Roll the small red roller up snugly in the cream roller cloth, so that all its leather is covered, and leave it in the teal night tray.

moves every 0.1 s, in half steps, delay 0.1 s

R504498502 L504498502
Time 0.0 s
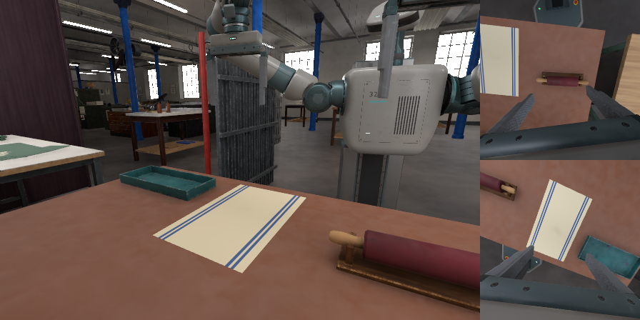C514 R498503420500600500405500530128e483444503 L574499347500600500595500470128e657446361

B498496498
B493485495
B487471490
B482458486
B479451483
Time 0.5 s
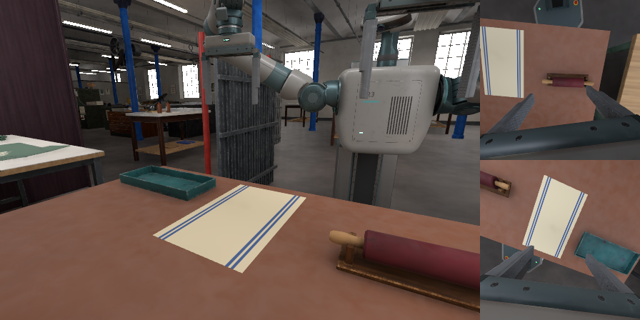C514 R491502428500600501405499532128e479445510 L566499353500600501595501468128e650446365

B477449482
B478452482
B482460486
B488473490
B494487495
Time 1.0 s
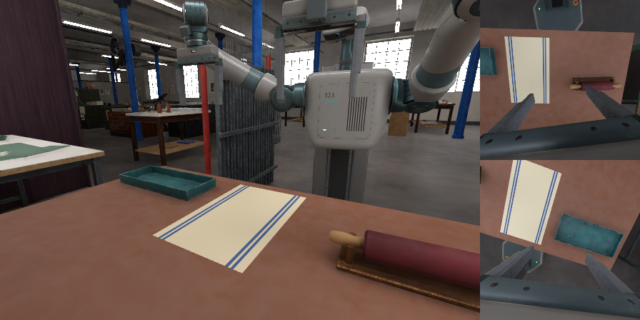C514 R465503457501600500407501538128e460444539 L536499378501600500593499462128e622446384

hold
hold
hold
hold
hold
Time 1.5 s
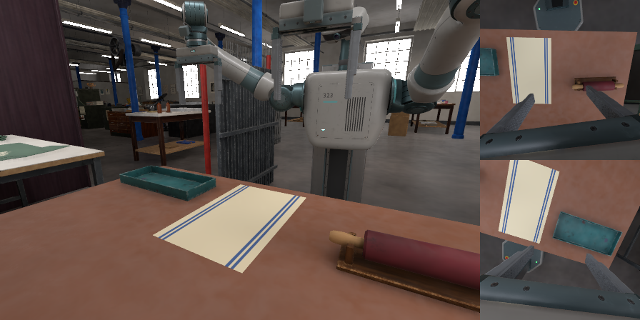C514 R465503457500600500408500538128e458444542 L536500378500600500593500462128e619446386

hold
hold
R505496498
hold
hold
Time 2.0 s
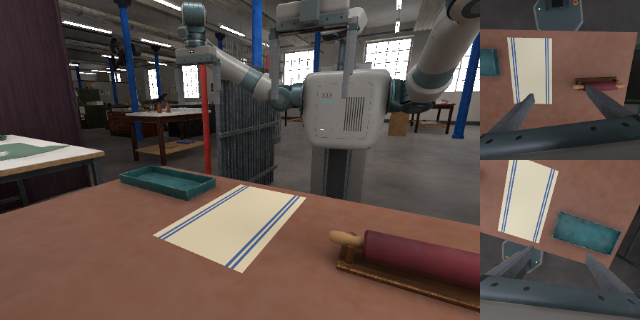C514 R465503458500600500408500538128e457444543 L535499379500600500592500462128e619446386

hold
L514514489500486500467
L531530475500474500500
L542544463500462500500
L546548459500458500500
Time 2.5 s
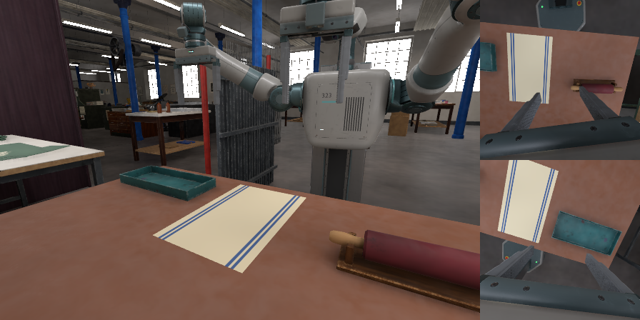C514 R464503458500600500408500538128e457444543 L538504375500600500596500474095e622448383

L546550459500456500500
L545550460500456500500
L546550459500454500500e541518478
L546550459499454502500e540516480
L547550457499454502500e539516482
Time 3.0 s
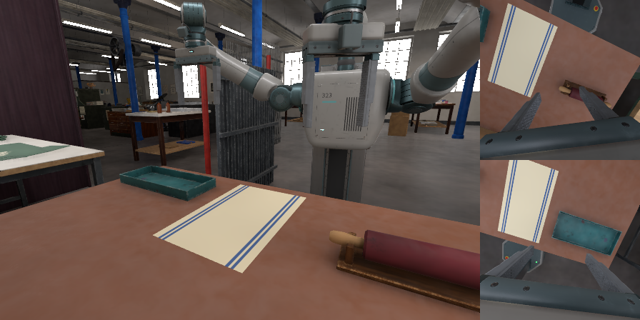C514 R464503458500600500408500538128e457444543 L546514367500600500600500504095e630451379

L547550457500456500500
L546552459500456500500
L546552459500456500500
L546552459500454500500
L546550459500454500500
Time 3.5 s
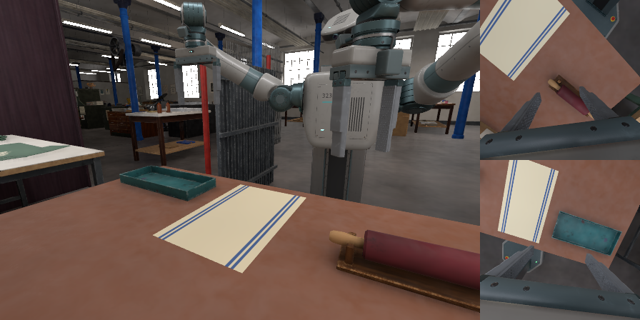C514 R464503458500600500408500538128e457445543 L557526357500600500592500540095e641456374

L546550459500454500500
L546550459500456500500
L546552459500456500500e529520488
L546552459498456499500
L546550459497456501500
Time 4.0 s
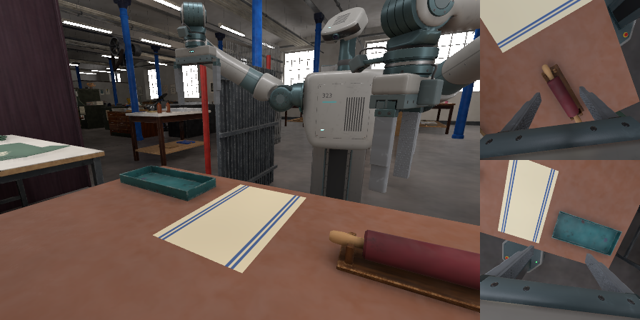C514 R464503458500600500408500538128e457445543 L565537348500600501575499566095e646460372

L546550459497456501500
L543548459499456502500
L542544463500460500500
L528530476500474500500
L515514488
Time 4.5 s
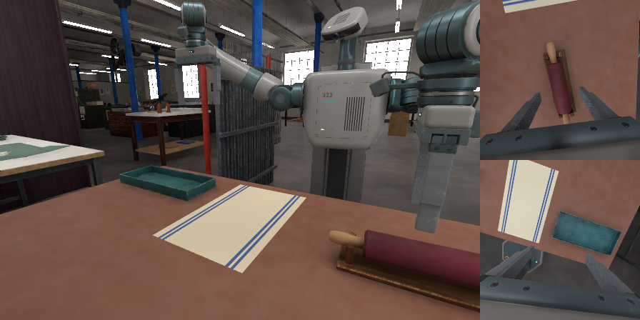C514 R465503458500600500408500538128e457445543 L574547340500600500551500586095e653465370

L506504497500496500500
hold
hold
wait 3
L504496505
hold
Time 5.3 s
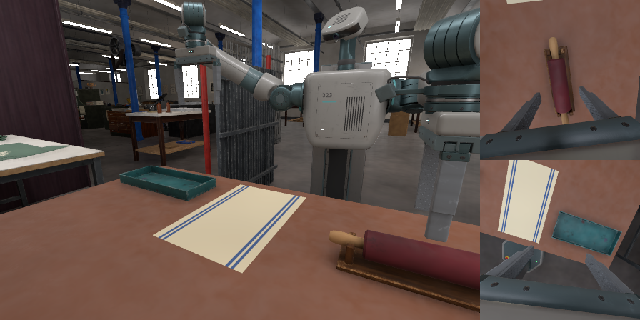C514 R464503458500600500408500538128e457445543 L575549339500600500548500588095e654466369

hold
hold
hold
L502518501
L502538501
L502558501e490528493
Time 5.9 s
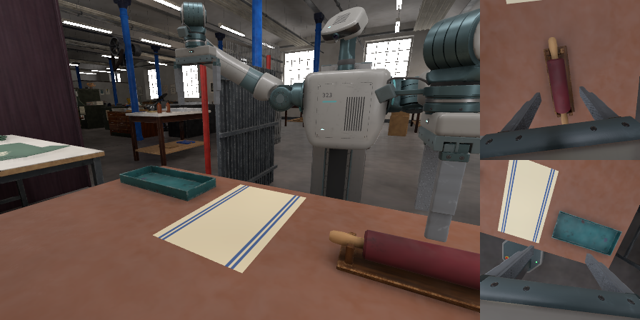C514 R464503458500600500408500538128e457445543 L575551339500600500548500588095e654467369

L502566501
L504570502
L504570502
L502560501
L502550501
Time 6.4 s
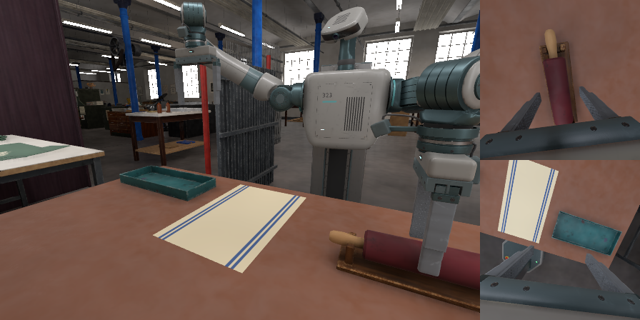C514 R464503458500600500408500538128e457445543 L575564339500600500548500588095e653473367

L502530501
hold
hold
hold
L504498502500500500460
L502498501500500500460
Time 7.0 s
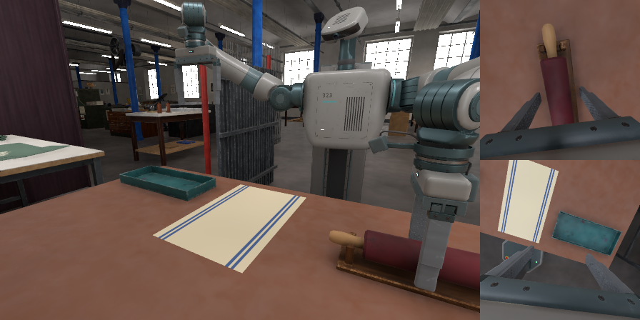C514 R464503458500600500408500538128e457445543 L575570339500600500548500588095e652477366

L502498501500500500460
L502498501500500500460
L504498502500500500460
L504498502500500500490
L504498502499500502490
L504498502499500502490
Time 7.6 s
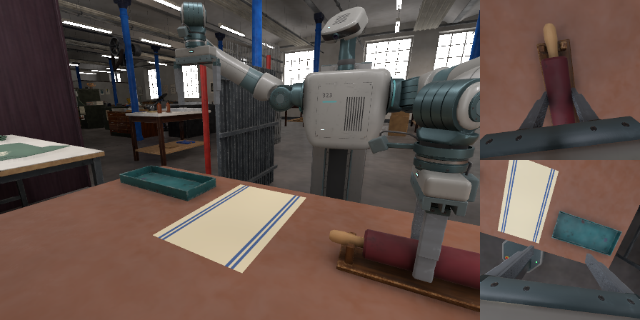C514 R464503458500600500408500538128e457445543 L575570339500600500548500588054e652477366

hold
L502498501500500500500
hold
hold
hold
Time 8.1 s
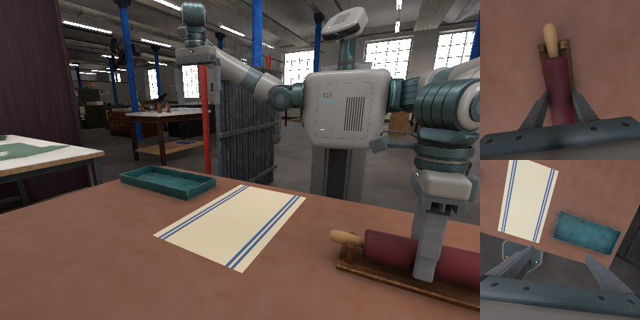C514 R464503458500600500408500538128e457445543 L575570339500600500548500588054e652477366

hold
R504510502500514500460 L502472501
R505520503501528498460 L501446503e496468507
R504530505502538496460 L493418510
R504530505500540496478 L480408526
R504532505500542496500 L455430551
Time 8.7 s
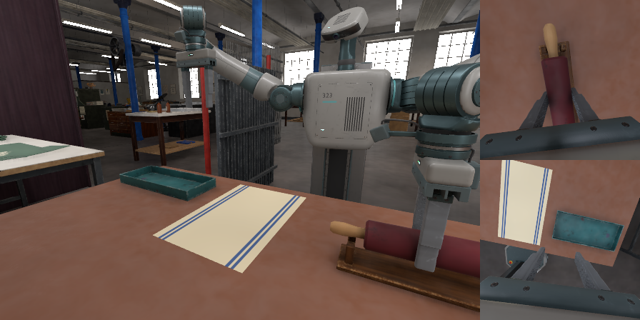C514 R465507458502600501415501552066e457445543 L574561340500600500548500588054e652470368

R504532505501542498500 L433460573500502500500
R504534505501542498500 L420488589e428484512
R505532503502542496500 L413496595e420486515
R505532503500542496500 L412496596500502500500e417490518
R504532505500542496500 L411496598e415492521
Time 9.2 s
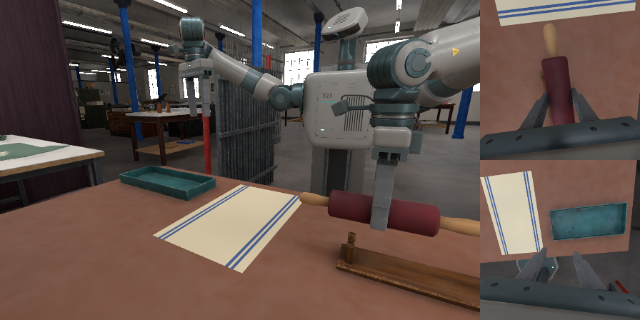C514 R465514459504600501435502576066e456447544 L559555356500600500549500587054e639466371

R504532505500542496500 L414496597e413494525
R504532505502540496500 L414498597e411496528
R505532503501540498500 L413498595502502501500e409498532
R505532503501542498500 L412496596
R505532503499542497500 L412496596
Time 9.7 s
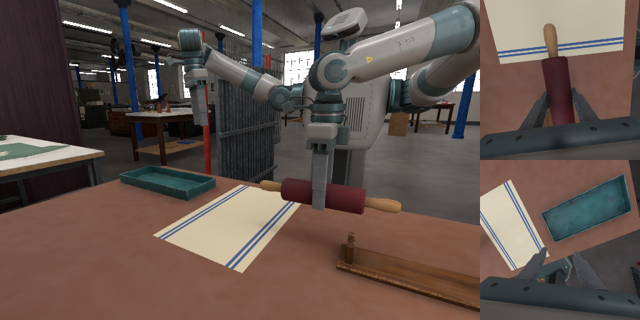C514 R465522459507600500462503592066e456448545 L539555376501600500550500587054e619464377

R505532503500542496500 L412496596499502502500
R505532503500542496500 L414498597
R505532503502542496500 L412496596e404506554
R505532503502542496500 L415496595e404508559
R505530503502542496500 L416500594500502500500e406512564
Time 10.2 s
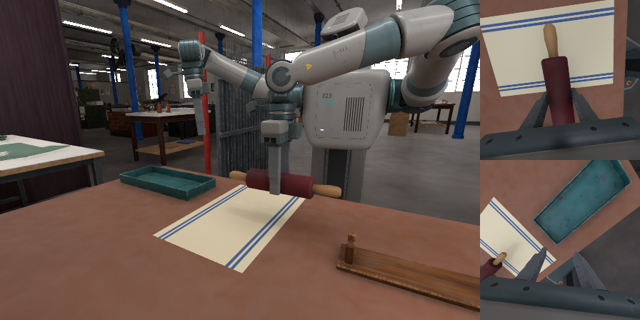C514 R466529460510600498493503600066e456449545 L520555397501600500551500586054e599465388

R503532504502542496500 L424518587e413528559
R503532504499540497500 L436540572e425542549
R504532502499540497500 L457564548501502503500e446550531
R506532501499542497500 L481578524e467554512
R506530501502542496500 L495572509e480546503
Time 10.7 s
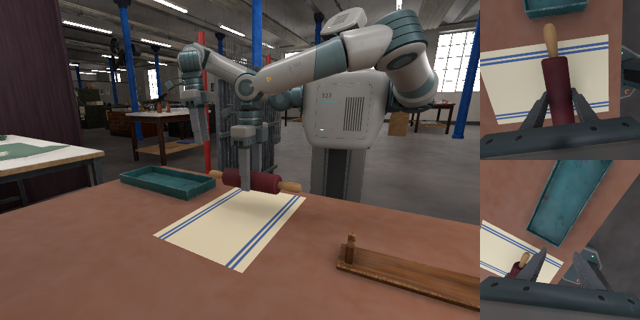C514 R466537460511599495524502597066e456450546 L505563412501600500552500586054e585472397

R506530501502542496500 L504556502
R504528502502538496500 L502538501
R503526504501534498500 L504526502
R503516504501522498500 L501514503
hold
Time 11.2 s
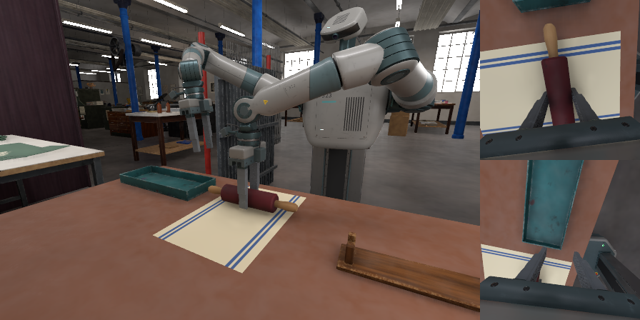C514 R466544460512599493550500586066e455449545 L505574412500600500552500585054e584478396

hold
hold
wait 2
Re501496498
R504496502
hold
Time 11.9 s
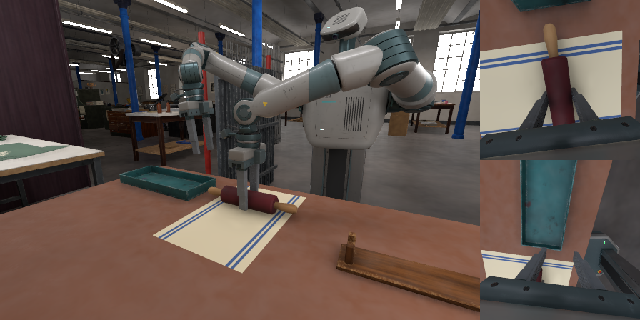C514 R466544460512599493553499585066e456449545 L505575413500600500552500585054e584478396

hold
hold
L504500502500500500512
hold
hold
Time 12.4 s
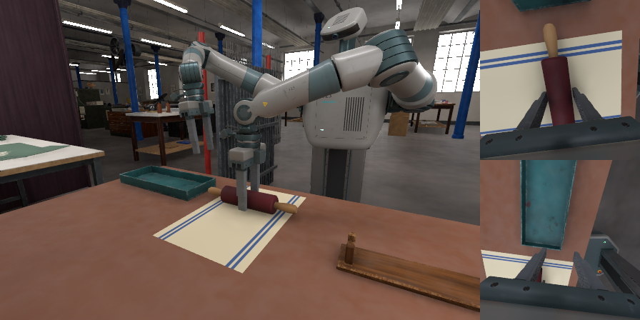C514 R466544460512599493553499585066e456448545 L505575413500600500552500585066e584478396

hold
R506498501 L503494499
R517506498 L503472499
R533514492 L502446501
R550524485 L504420502499502502500
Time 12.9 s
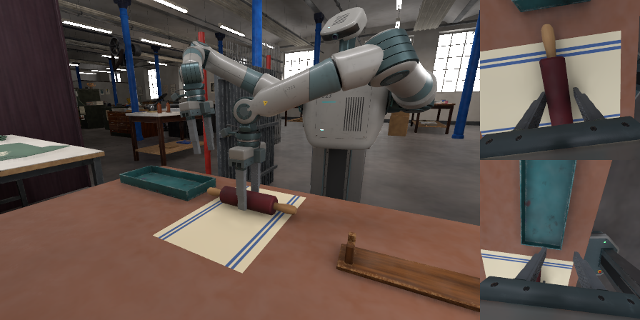C514 R468545460512599493553499585066e456448545 L505573412500600500552500585066e584478396

R565532479499500502500 L512410504501502503500
R575538476 L543428509503500504500e541444481
R581540474 L578456515503500506500
R583540475498500499500 L606480521503500506500e585444454
R583542475 L620492526505500507500e584418473
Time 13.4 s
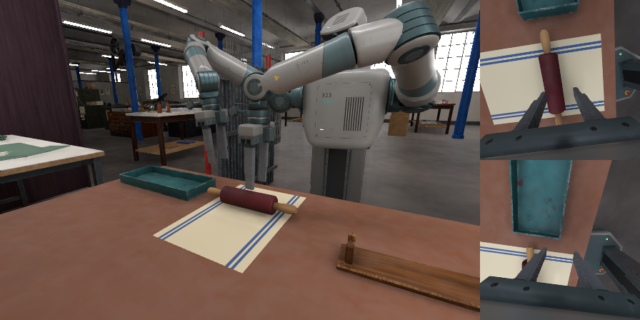C514 R483553455511599493553500585066e455443530 L515559415497600501553501585066e595464391

R580542476 L624496526505500507500e575388503
R572544479 L621502527505500507500e563376526
R557546485 L603518526506500505500e542400535
R540550487 L581536522506500505500e516432538
R524554492 L552554518504500505500e486466536
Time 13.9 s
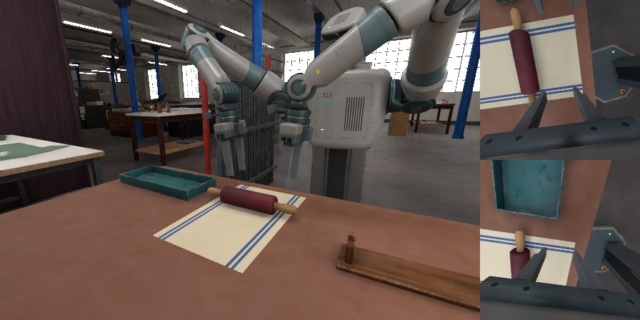C514 R497562451511599493553500585066e456440513 L537560419491600504553501585066e607444393

R511554497 L530564516504500505500e465488534
R504548500 L516562513e456502529
R502538501 L510554512e459510524
R502522501 L505534507501500503500e473510513
Le487508504
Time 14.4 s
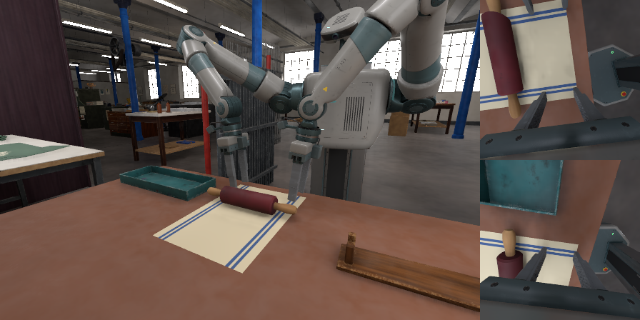C514 R498573450512599493553500585066e455445502 L542573422489599507553500585066e601439401

hold
hold
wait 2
R501504503 L501502503
R497512501 L497508505
R496516503 L497512505501498498500
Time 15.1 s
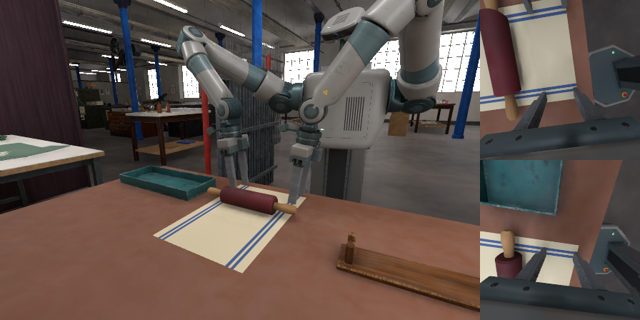C514 R498574450512599493553500585066e454446501 L542574423488599507553500585066e599440402

R497514501 L497512505
R502508501 L499510502
R502506501 L501506503
hold
R502504501
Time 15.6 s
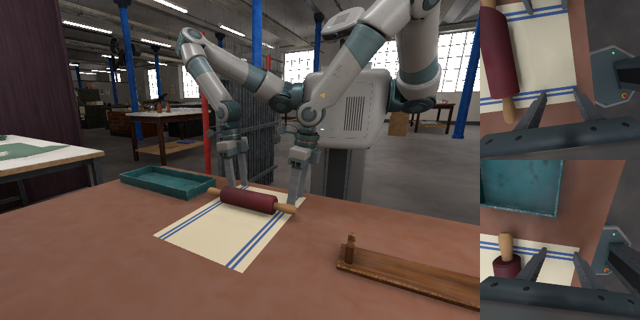C514 R498576450512599493553500585066e454447500 L541576423489599507552500585066e598441403

hold
hold
R502504501500500500497 L501506503502500501497e496504503
Le495506502
R502504501500500500497 L504506502502502501497
hold
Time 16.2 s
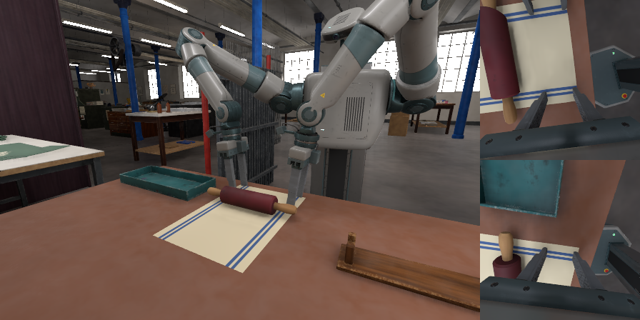C514 R498576449511599493553500585060e454447500 L541576423489599507552500585061e597441404

R502504501500500500497 L504506502500500500497
hold
R503504504500500500497 L504506502500500500497
hold
R503504504500500500497 L502506501502500501497
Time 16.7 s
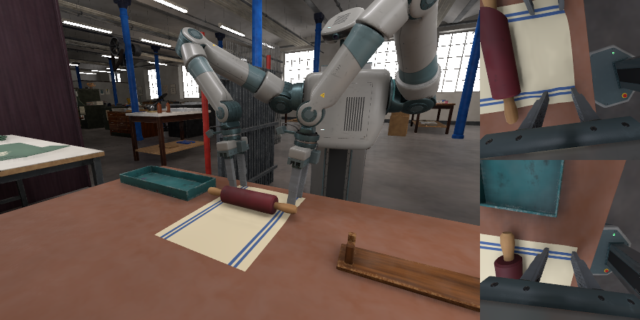C514 R498576449511599493553500585055e454447500 L541576423489599507552500585056e597441404

hold
hold
L504506502500500500500
hold
hold
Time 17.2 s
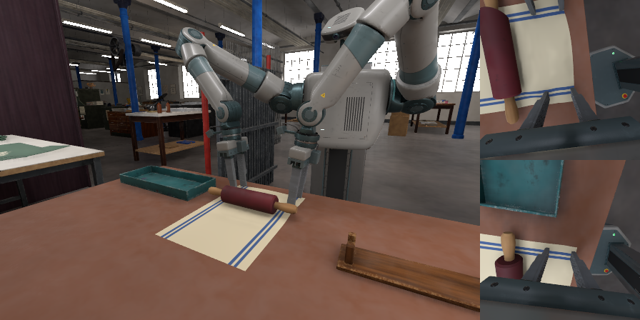C514 R498576449511599493552500585053e454447500 L541576423488599507552500585053e597441404

R502504501500500500490 L504506502500500500490
R502504501500500500490 L504506502500500500490
R502504501500500500490 L504506502500500500490
R501504503500500500490 L502506501500500500490
R501504503500500500490 L503506499500500500490
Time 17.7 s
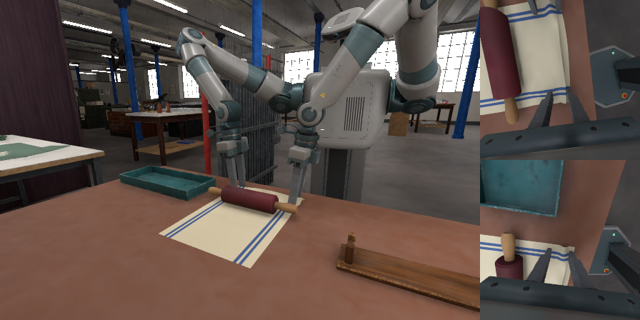C514 R498576449512599493552500585033e454447500 L541576423489599507552500585034e597441404

R501504503500500500490 L503506499500500500490
R502504501500500500490 L503506499502500501490
R504504502500500500490 L504506502502500501490
R504504502500500500490 L504506502500500500492
R504504502500500500493 L504506502500500500493
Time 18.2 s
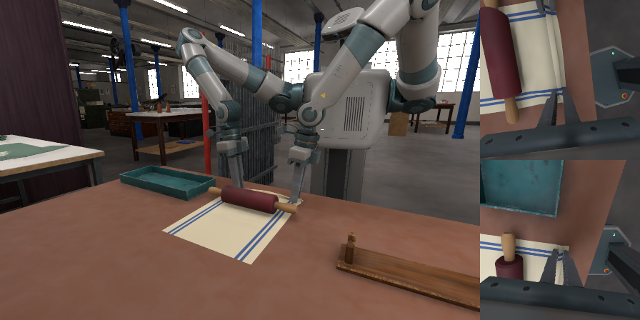C514 R498576449512599492552500585013e454447500 L541576423488599507552500585005e598441403

R501504503500500500494 L504506502500500500495
R501504503500500500495
hold
hold
R502502501 L503504499
R500488500 L501490498
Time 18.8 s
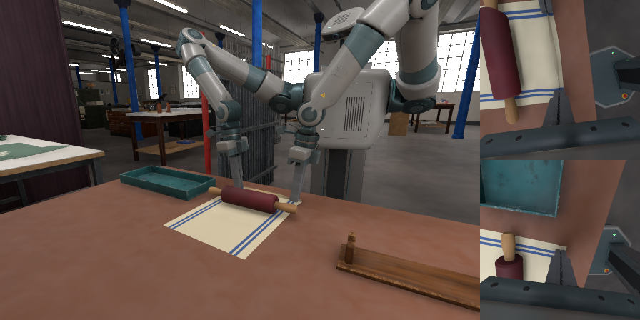C514 R498576449512599492552500585002e454448501 L541576423488599507552500585002e597441404

R499476497 L500478496
R501474498 L500474496
R503482499 L503482499
hold
hold
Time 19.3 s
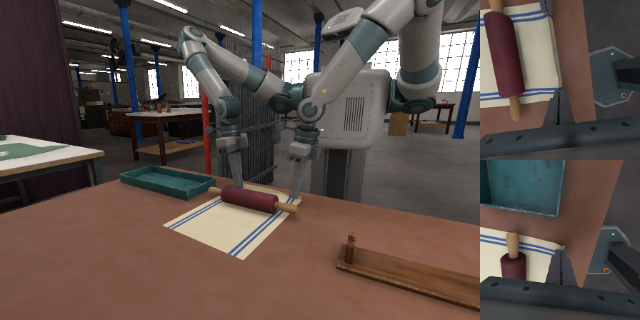C514 R497573449512599492553500585002e455445503 L541573423488599507552500585002e600440403

hold
hold
hold
R496476491 L497478489
R489456478500498500500 L489456478
R479442462 L479442462500498500500
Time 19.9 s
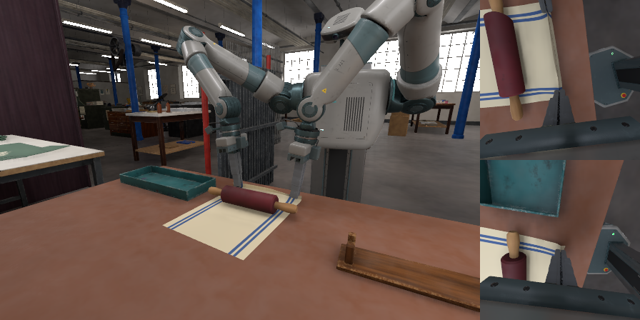C514 R496571448512599492552500585002e455444504 L540571421488599507552500585002e602439401

R472444450 L473444452
R467450442 L467450442
R463456436 L463456436
R462466435 L462468435
R462476435 L462478435
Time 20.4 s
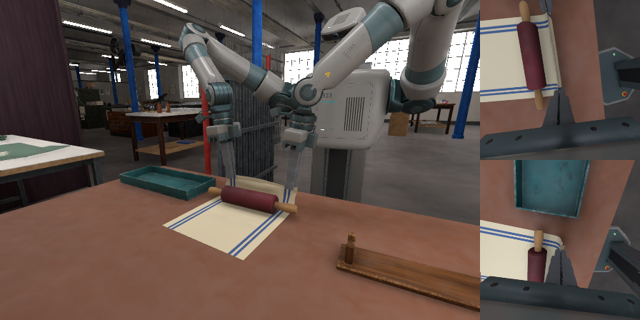C514 R490560436512599493552500586002e456442504 L533560410489599508552499586002e608442394

R463488436 L463488436
R463496436 L463494436e488536485
R463500436 L463498436
R463500436 L462500435
R462500435 L462502435
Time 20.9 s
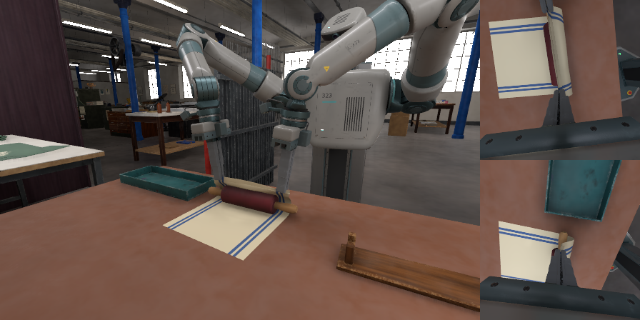C514 R482558424512599493552500586002e456444497 L525558397489599508552499586002e607448391

R463502436 L463504436
R467508442 L468508441
R470514449 L470514449
R474520455 L474520455
R476524459 L477524461e482562486
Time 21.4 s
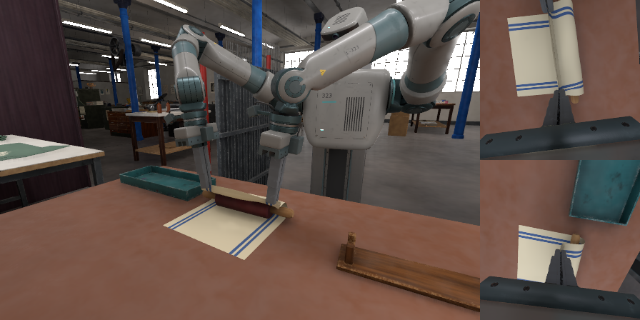C514 R474560411512599493552500586002e456449488 L517560384489599508552499586002e603459388

R480530465 L480530465
R484534469 L484534469
R490538481 L490538479
R494538490 L497540489
R500538500 L501540498
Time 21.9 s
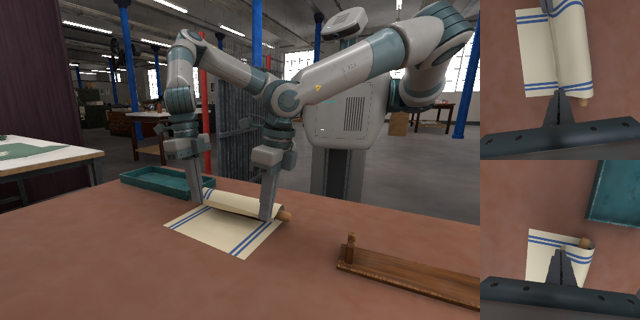C514 R469567403512599493552500586002e456454480 L513567376489599508552499586002e599470386

R504536502 L504536502
R504524502 L504524502499500502500
L504512502
hold
hold
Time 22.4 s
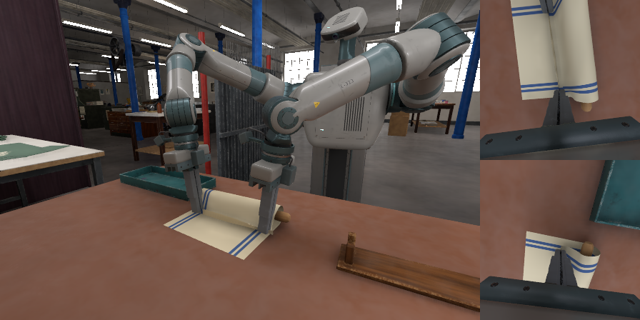C514 R469574402512599493552500586002e456458477 L512574376488599507552500586002e599474385

hold
hold
hold
hold
R504498502500500500514 L502498501500500500514
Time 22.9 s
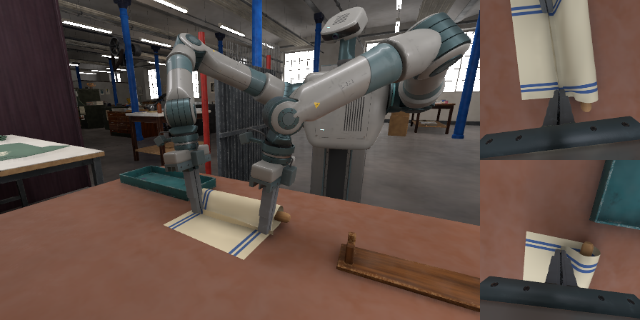C514 R469574402512599493552500586002e456458477 L512574376488599507552500586002e599474385

hold
hold
R502484501 L504490502
R501462498 L504478502
R499440497 L503464499
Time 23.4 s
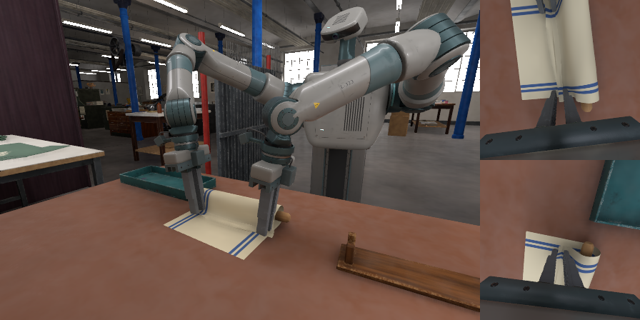C514 R469574403512599493552500586016e456458478 L512574376488599507552500586016e598474385

R499424497501504503500 L503452499
R503424511503508504500 L501444498e500474509
R514434534504512505500 L500440500
R524454562506514505500 L502438501
R532474582506514505500e504464549 L505440503500504500500
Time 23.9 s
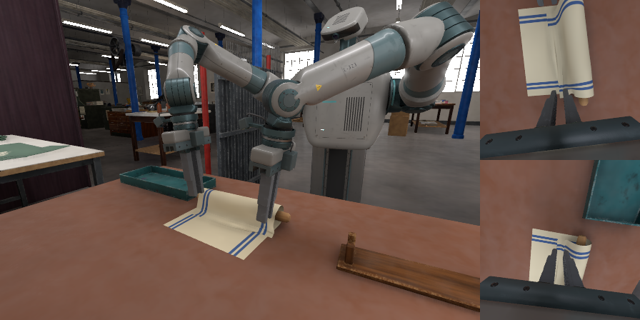C514 R469560404510599493555500583016e458450482 L512564375488599507552500586016e600468386

R537488594505514507500e490484558 L510442503500508500500
R538496596505514507500e489490560 L513444505500516500500
R540498597506514505500 L516446508500522500500
R540498597506514505500 L520448510500524500500
R541498595506514505500 L521450511500524500500
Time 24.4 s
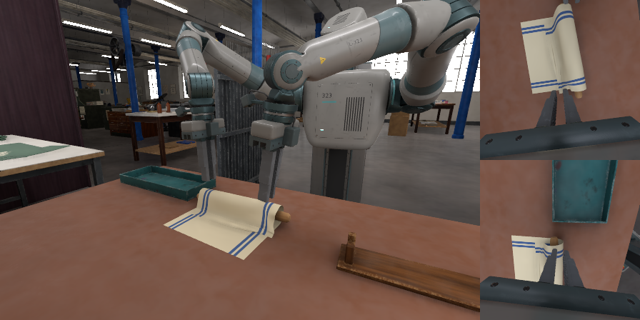C514 R477557425505600496565500576016e458442498 L514551376489599508560500580016e603461387

R539498594506514505500 L520452510500522500500
R536498584506514505500 L518458509500520500500
R529498571504512505500 L514466507500516500500
R520498549 L511480506500510500500
hold
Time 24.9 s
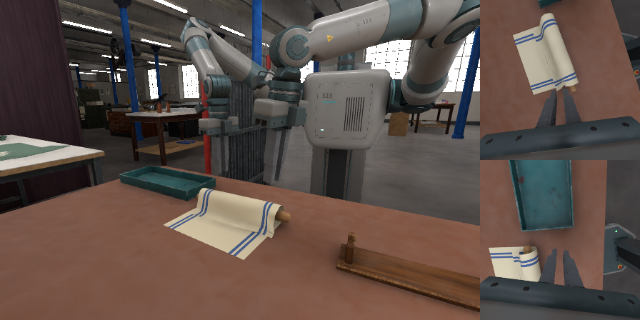C514 R484557442500600499572501570016e460437506 L517542378490599510571500570016e607458386

L504496502
hold
hold
R502498501502500501500
hold
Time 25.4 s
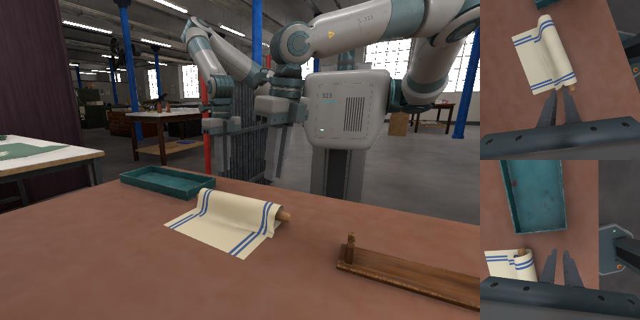C514 R485557444500600500572500569016e460436507 L517542378490599510572500569016e607458386

hold
B500500502
B502499512
B506498529
B509498545
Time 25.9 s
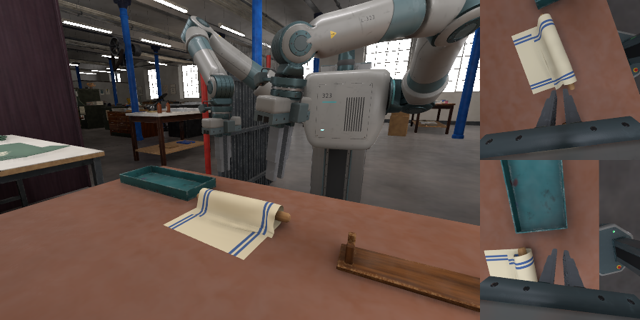C514 R485557443500600500571500570016e460436504 L519542377490599510571500570016e608458386

B511498556
R505498498 B512498559
B511498555
B508498544
B505498527
